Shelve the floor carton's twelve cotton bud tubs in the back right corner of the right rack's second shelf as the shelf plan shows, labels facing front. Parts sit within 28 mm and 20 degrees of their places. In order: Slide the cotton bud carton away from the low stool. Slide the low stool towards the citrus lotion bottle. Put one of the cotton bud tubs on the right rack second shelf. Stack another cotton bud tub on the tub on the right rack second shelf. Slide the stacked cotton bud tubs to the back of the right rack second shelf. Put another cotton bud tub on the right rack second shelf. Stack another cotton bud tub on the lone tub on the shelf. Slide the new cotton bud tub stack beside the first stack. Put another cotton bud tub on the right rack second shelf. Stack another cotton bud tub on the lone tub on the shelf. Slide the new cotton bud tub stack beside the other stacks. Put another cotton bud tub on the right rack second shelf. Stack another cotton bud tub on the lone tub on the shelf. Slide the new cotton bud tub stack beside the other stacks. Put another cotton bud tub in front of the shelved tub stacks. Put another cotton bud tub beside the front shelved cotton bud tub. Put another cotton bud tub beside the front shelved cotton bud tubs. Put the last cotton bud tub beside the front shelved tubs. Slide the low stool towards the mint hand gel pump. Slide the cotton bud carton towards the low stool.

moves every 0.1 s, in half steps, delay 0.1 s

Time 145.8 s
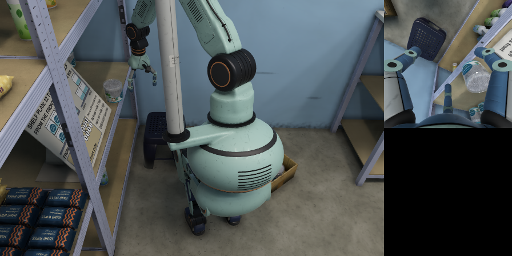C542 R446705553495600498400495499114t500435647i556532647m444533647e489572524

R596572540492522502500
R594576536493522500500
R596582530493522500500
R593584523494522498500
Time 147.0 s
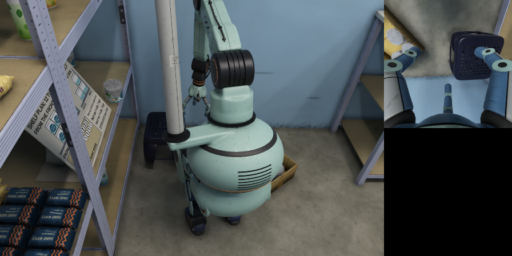C542 R509756567491599488414498550114t500435647i556532647m444533647e515609558

R604574504503528495500
R601572504505528493500
R601570504505528493500
R604570501505528493500
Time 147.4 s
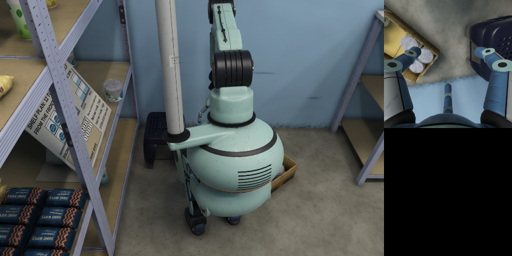C542 R532773568492599492426500567114t500435647i556532647m444533647e530625562

R603568498505528493500
R603570495505528493500
R601574492505526493500
R594578487506524492500
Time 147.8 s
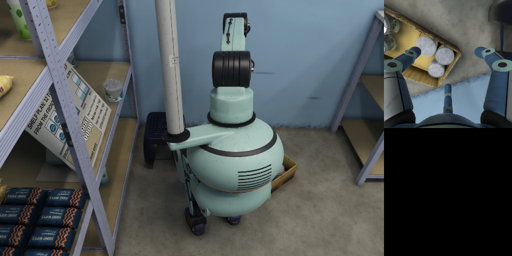C542 R555789567495600496442501581114t500435647i556532647m444533647e547640562

R583584485505522493500
R565586484503518495500
R544576489503512495500
R521556495
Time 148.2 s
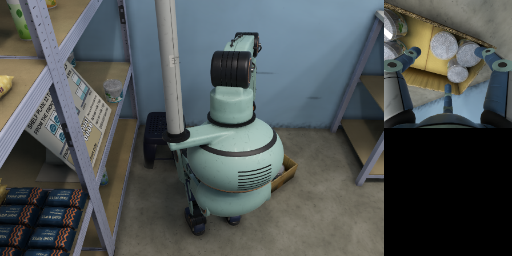C542 R573807563499600499456501590114t500435647i556532647m444533647e559659556

R507532500
R501514503
hold
hold
